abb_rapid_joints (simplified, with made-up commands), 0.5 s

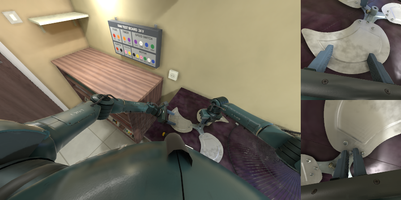R joints 50 35 -71 63 -117 72 20, 516 -277 771, 0 0 -100, 12 -99 0, 11. L joints 58 9 -110 46 -9 29 -111, 503 -67 768, 12 -82 -55, -99 -14 0, 72. Torso joints 468. Base. Head 11 49. Camera 102 16 1394, 65 13 -75, 20 -98 0
T_ROB_R: MoveAbsJ [50.4,34.8,-70.6,63.3,-117.0,71.8,20.4], v10, fine, tool0;
T_ROB_R: g_MoveTo 10.8;
T_ROB_L: MoveAbsJ [57.8,8.8,-110.3,46.3,-9.3,28.8,-110.9], v10, fine, tool0;
T_ROB_L: g_MoveTo 72.1;
Set_torso [468.5];
Set_base [0.0,0.0,0.0];
Set_head [11.5,48.7];

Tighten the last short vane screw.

T_ROB_R: MoveAbsJ [53.9,35.3,-77.3,62.4,-112.1,68.9,-41.6], v60, fine, tool0;
T_ROB_L: MoveAbsJ [56.9,7.2,-112.0,43.4,-10.0,28.9,-110.1], v30, fine, tool0;
T_ROB_L: g_MoveTo 72.5;
Set_torso [467.2];
Set_head [11.5,48.5];
